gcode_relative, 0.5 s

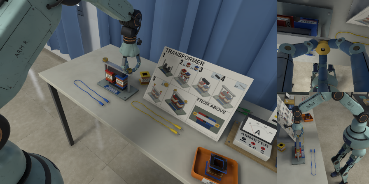R 578 -106 965, 1 1 -100, -65 -76 -1, 23, tips 0 -20 146, 18 9 146, -17 10 145. Base. Camera -102 -390 1423, 73 24 -63, 36 -93 5

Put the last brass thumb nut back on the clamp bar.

G91 G1 X0.3 Y0.1 Z-0.2 A0.1 B0.1 C-43.9 S8.7
